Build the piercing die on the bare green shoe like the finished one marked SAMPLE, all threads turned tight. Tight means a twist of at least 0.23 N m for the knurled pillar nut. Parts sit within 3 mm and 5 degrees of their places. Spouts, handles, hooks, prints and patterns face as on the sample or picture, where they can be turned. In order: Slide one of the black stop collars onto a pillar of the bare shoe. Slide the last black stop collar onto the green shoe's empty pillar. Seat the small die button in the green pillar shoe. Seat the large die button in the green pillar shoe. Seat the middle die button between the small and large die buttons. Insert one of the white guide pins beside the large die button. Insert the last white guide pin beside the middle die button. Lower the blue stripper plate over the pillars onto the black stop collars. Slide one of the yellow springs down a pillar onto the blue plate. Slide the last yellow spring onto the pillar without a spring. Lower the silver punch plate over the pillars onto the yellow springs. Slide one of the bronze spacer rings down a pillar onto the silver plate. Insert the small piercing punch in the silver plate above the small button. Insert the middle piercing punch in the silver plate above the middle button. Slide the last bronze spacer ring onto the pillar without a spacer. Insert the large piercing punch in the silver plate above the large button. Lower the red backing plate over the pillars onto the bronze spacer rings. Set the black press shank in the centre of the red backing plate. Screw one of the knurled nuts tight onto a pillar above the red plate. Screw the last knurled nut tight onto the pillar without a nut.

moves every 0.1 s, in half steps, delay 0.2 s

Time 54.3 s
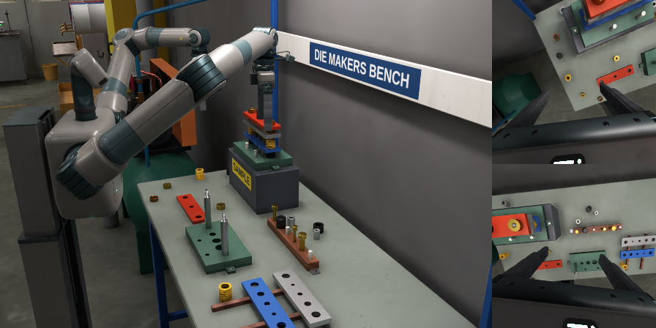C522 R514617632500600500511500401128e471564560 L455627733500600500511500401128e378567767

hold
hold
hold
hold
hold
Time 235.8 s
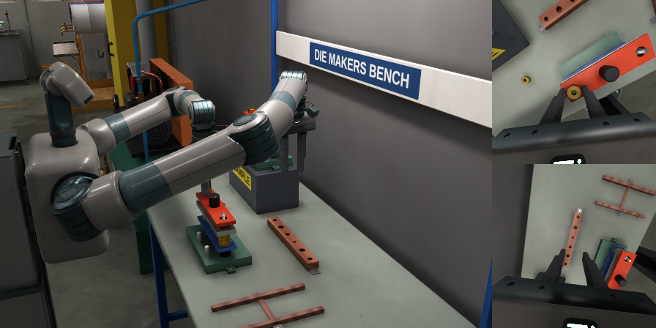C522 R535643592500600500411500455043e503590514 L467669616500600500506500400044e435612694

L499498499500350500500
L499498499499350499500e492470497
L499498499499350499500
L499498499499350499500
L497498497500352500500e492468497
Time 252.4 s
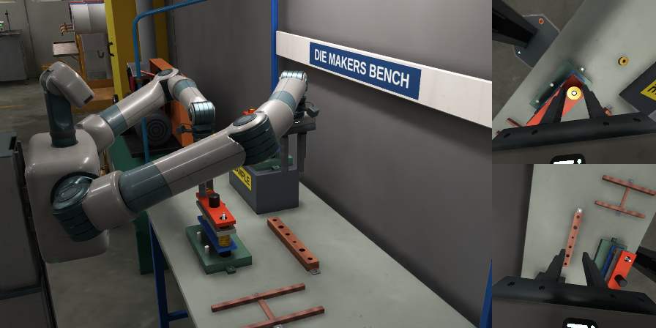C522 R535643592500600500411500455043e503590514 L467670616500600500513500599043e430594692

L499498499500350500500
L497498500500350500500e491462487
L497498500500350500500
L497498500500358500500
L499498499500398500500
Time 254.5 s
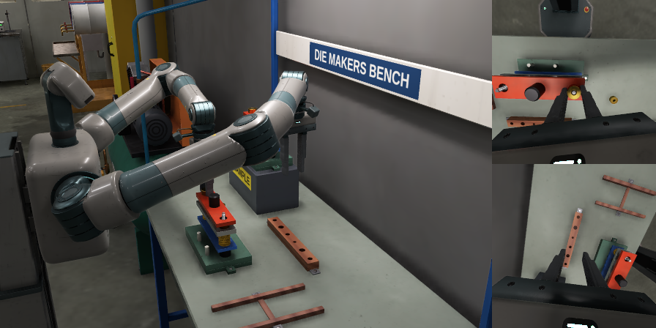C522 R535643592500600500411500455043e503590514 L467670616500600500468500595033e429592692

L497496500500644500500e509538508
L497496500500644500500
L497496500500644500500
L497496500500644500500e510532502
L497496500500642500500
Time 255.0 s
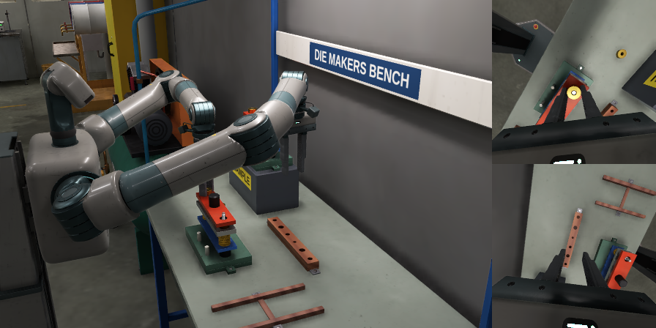C522 R535644592500600500411500455043e503590514 L467670616500600500562500578033e431599693

L497496500500642500500
L497496500500642500500
L497496500500642500500e507530505
L497496500500642500500
L497496500500642500500
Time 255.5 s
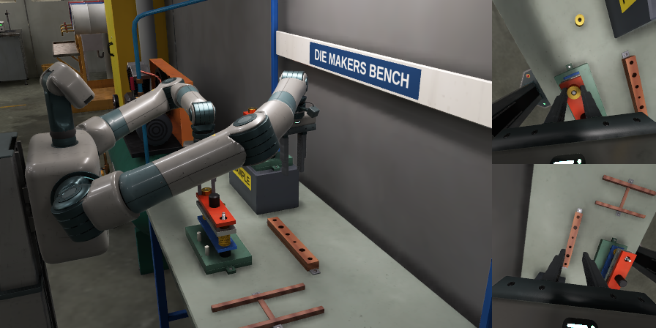C522 R535643592500600500411500455043e503590514 L467670616500600500600500490033e433606694

L497496500500644500500
L497496500500644500500e507530502
L497496500500642500500
L497496500500642500500
L497496500500642500500e507526499
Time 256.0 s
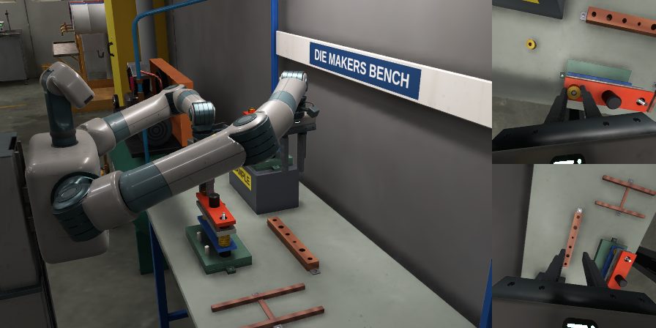C522 R535644592500600500411500455043e503590514 L467670616500600500554500416033e434610694

L497496500500642500500
L497496500500642500500
L499496499500642500500
L499496499500636500500e507524496
L499494499500600500500
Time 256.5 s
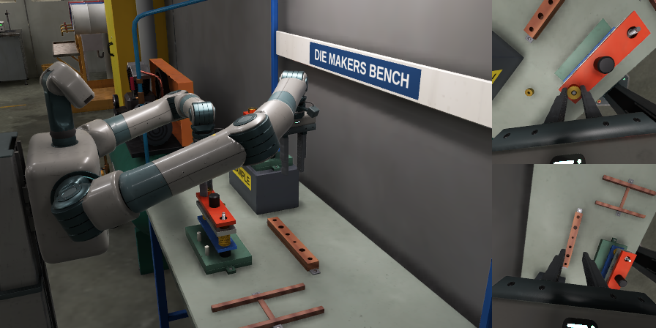C522 R535643592500600500411500455043e503590514 L467670616500600500460500408033e436616694

hold
hold
hold
hold
hold
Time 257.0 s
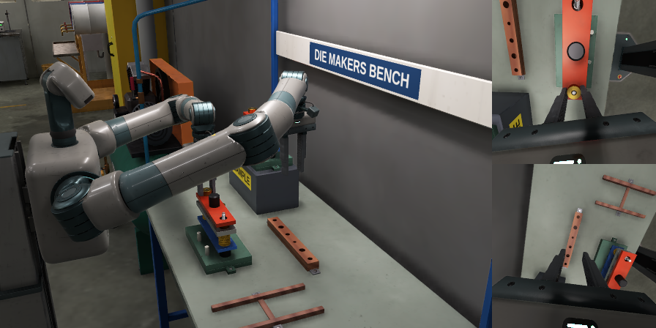C522 R535644592500600499411500455043e503590514 L467670616500600500413500450033e437619693

L497494500500500500511
hold
hold
L497500497
L497500497500478500500
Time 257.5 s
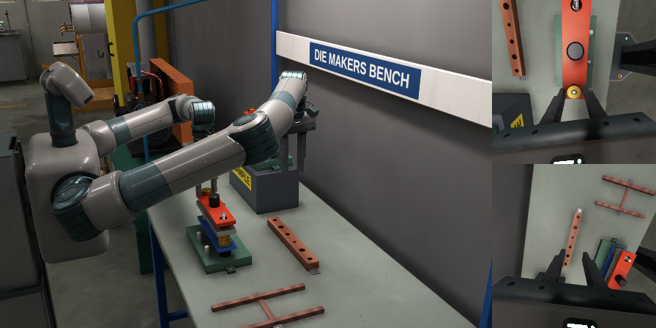C522 R535643592500600500411500455043e503590514 L467670617500600500413500450044e436618694

L499500499500436500500
L499498499500398500500
L497498500500376500500e493478504
L497498497500368500500
L499498499500364500500
L497498497500364500500
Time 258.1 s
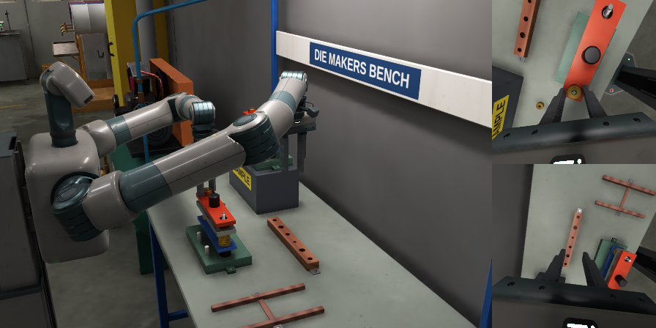C522 R535644592500600499411500455043e503590514 L467670616500600500443500418044e436617694

L499498499500362500500e493474501
L497498500500364500500
L499498499499362499500
L497498500499364499500
L499498499499364499500e492474499
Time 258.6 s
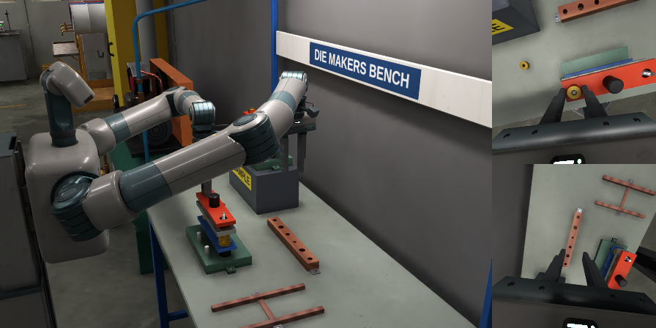C522 R535644592500600499411500455043e503590514 L467670616500600500543500410044e434610694

L497498500500364500500
L499498499500362500500
L497498497500362500500e493472498
L499498499500362500500
L499498499500364500500
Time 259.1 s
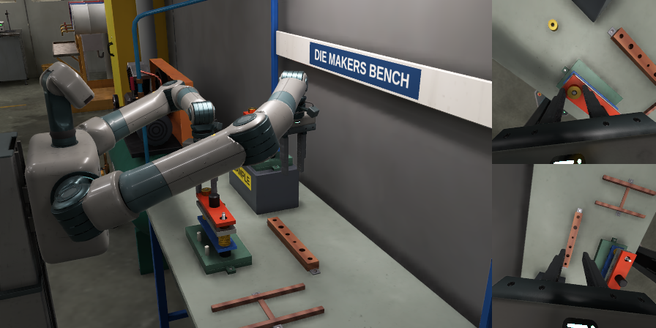C522 R535644592500600499411500455043e503590514 L467670616500600500596500473044e433606694

L499498499500364500500e493470495
L499498499499364499500
L497498500500362500500
L496498498500386500500
L497498500500426500500
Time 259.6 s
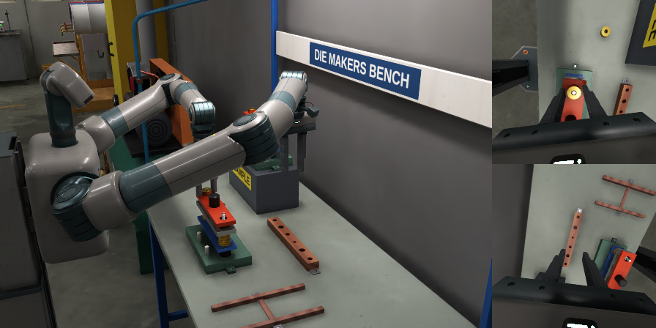C522 R535643592500600500411500455043e503590514 L467670616500600500571500571044e431598693

hold
L499498499
L499498499500498500460
L499498499500500500460
L499498499500500500467
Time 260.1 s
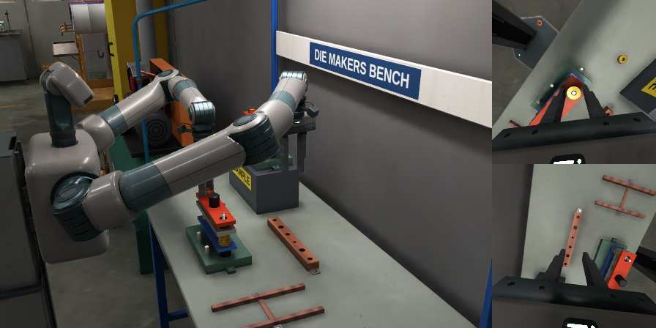C522 R535643592500600499411500455043e503590514 L467670616500600500536500593041e431596693

hold
L499498499500522500500
L499498499500564500500e504514502
L499498499500604500500
L499498499501626499500
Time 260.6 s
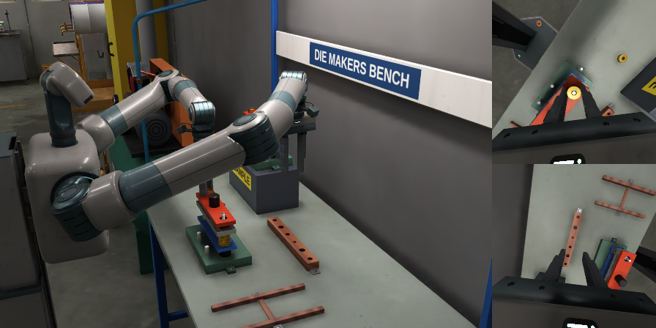C522 R535643592500600500411500455043e503590514 L467670616500600500546500589033e431597693

L499498499500634500500e510532505
L499498499500636500500
L499498499500638500500
L497498497500638500500e510532502
L497498497500638500500
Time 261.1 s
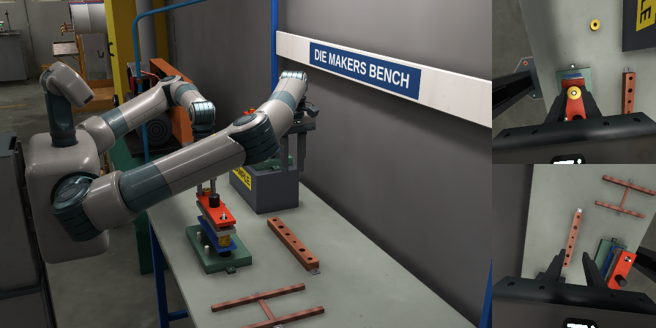C522 R535643592500600500411500455043e503590514 L467670616500600500596500527033e432602694

L497498497500638500500
L497498497500640500500e508528501
L496498498500640500500
L497498500500616500500
L497498500500578500500
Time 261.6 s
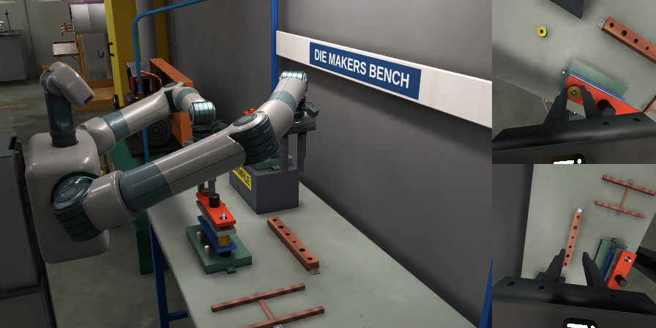C522 R535643592500600499411500455043e503590514 L467670616500600500578500437033e434608694

hold
hold
hold
hold
L496498498500538500500
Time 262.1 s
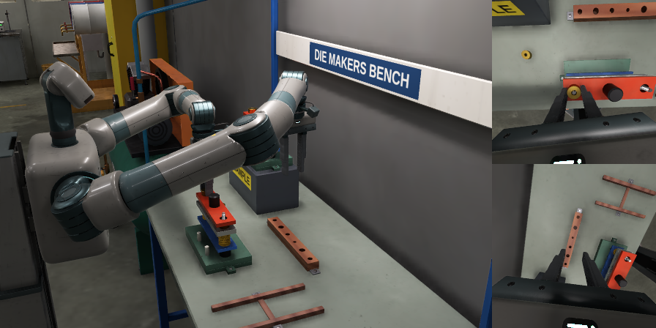C522 R535643592500600500411500455043e503590514 L467670616500600500545500411034e434611694

L496498498500574500500
L497498500500604500500e504522502
L499498499500608500500
L497498500500580500500
L497498500501548499500
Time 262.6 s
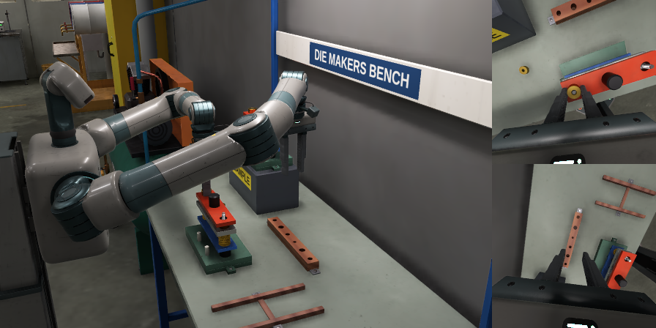C522 R535644592500600500411500455043e503590514 L467670616500600500501500400034e435613694

hold
hold
L499498499500504500500
hold
hold
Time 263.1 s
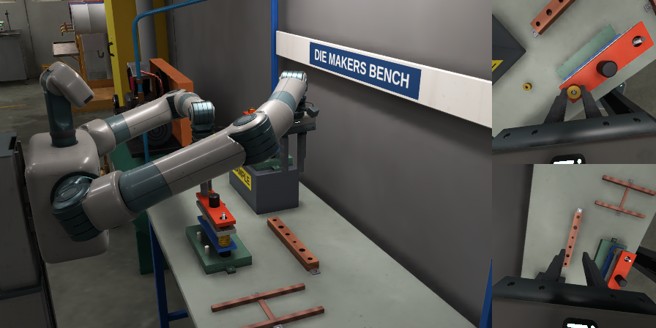C522 R535643592500600500411500455043e503590514 L467670616500600500481500402033e435614694

hold
R499488499 L499498499500502500510
R499476499
R497456500 L497488500
R496442498 L499472499500498500500
R496442498 L508446503500490500500
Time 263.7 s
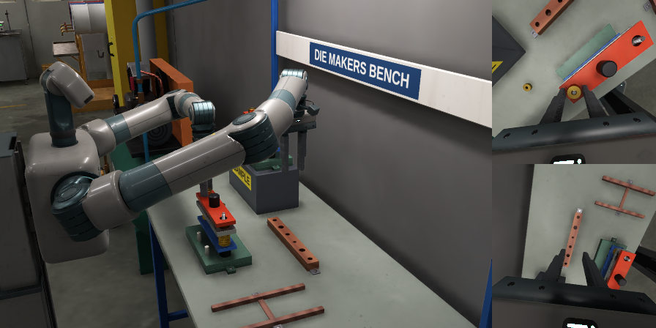C522 R535642592500600500411500455043e503589514 L467670616500600500480500402043e435614694

R496452498 L519430510500480500506
R497470497 L538440525500458500500e490460498
L553464541500436500500
L548500557500420500500
L534528569501414499500
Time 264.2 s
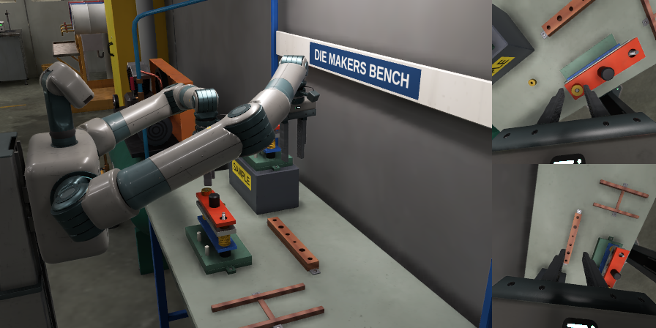C522 R535632592500600500411500455043e501585516 L472659620500600500499500400049e434607694

L517548579501412499500
L505558581501412499500
L498564585499410499500
L495570585499410499500e440534547
L492570585500410500500e439534546
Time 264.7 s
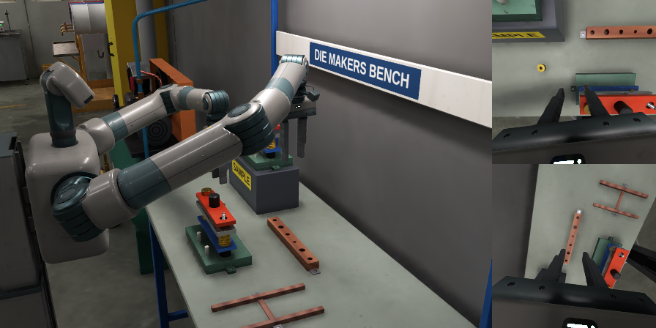C522 R535632592500600500411500455043e501585516 L477668635500600500557500418049e426612702

L491572586501412499500
L491572586501412499500
L491572586501412499500
L491574586500412500500
L491576583500412500500
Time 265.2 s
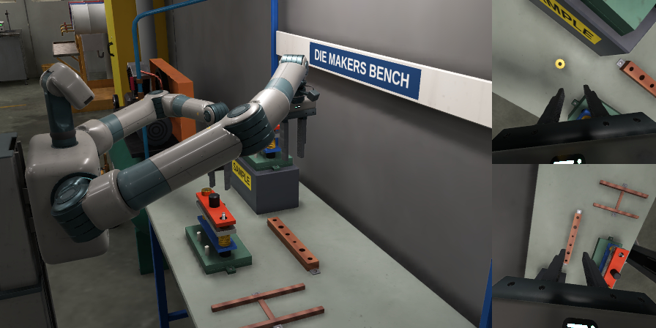C522 R535632592500600500411500455043e501585517 L475683653500600500595500467049e413620711

L491576575500422500500
L493572562501434499500
L493562541501456499500e481528509
L496548522501474499500e493518504
L497532508
